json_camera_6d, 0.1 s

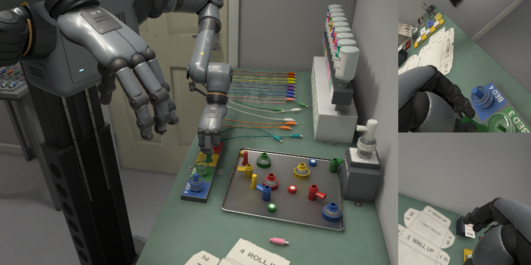R -90 -35 478, 4 84 53, 79 30 -53, 96, tips 17 -13 122, 29 106 124, 6 107 125, -18 107 121. L 27 47 1064, 5 84 54, 27 -53 81, 5, tips 16 -35 123, 24 -57 125, 6 -57 125, -14 -43 56. Base. Camera 729, -4 -85 -53
{"right": {"position": [-0.090, -0.035, 0.478], "rotation": [0.609, -0.443, 0.658, 0.792, 0.300, -0.531], "gripper": 0.096, "thumb": [0.017, -0.013, 0.122], "index": [0.029, 0.106, 0.124], "middle": [0.006, 0.107, 0.125], "ring": [-0.018, 0.107, 0.121]}, "left": {"position": [0.027, 0.047, 1.064], "rotation": [-0.962, -0.107, 0.250, 0.268, -0.527, 0.807], "gripper": 0.005, "thumb": [0.016, -0.035, 0.123], "index": [0.024, -0.057, 0.125], "middle": [0.006, -0.057, 0.125], "ring": [-0.014, -0.043, 0.056]}, "base": [0.000, 0.000, 0.000]}

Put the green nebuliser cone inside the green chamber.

{"right": {"position": [-0.089, -0.035, 0.478], "rotation": [0.609, -0.444, 0.658, 0.792, 0.300, -0.532], "gripper": 0.096, "thumb": [0.017, -0.013, 0.122], "index": [0.029, 0.106, 0.124], "middle": [0.006, 0.107, 0.125], "ring": [-0.018, 0.107, 0.121]}, "left": {"position": [0.006, 0.049, 1.073], "rotation": [-0.923, -0.177, 0.342, 0.383, -0.506, 0.772], "gripper": 0.000, "thumb": [0.018, -0.048, 0.119], "index": [0.023, -0.049, 0.122], "middle": [0.006, -0.051, 0.122], "ring": [-0.013, -0.043, 0.056]}, "base": [0.000, 0.000, 0.000]}
